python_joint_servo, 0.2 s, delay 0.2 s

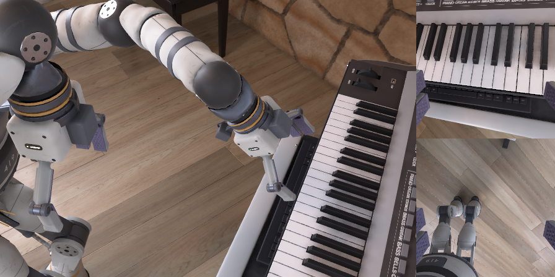R joints 170 37 81 87 -48 -114 56, 360 -187 391, 0 0 -100, 0 -100 0, 120. L joints 142 -6 70 44 90 72 -140, 660 11 257, 61 10 -79, -11 -97 -21, 120. Torso joints 344. Camera 591 -496 848, -12 67 -73, 99 17 0
right.servo_j([2.960, 0.641, 1.409, 1.512, -0.834, -1.989, 0.973])
right.gripper.move(0.120)
left.servo_j([2.471, -0.100, 1.217, 0.774, 1.576, 1.259, -2.435])
left.gripper.move(0.120)
torso.move(0.344)

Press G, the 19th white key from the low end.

left.servo_j([2.488, -0.088, 1.223, 0.797, 1.583, 1.275, -2.429])
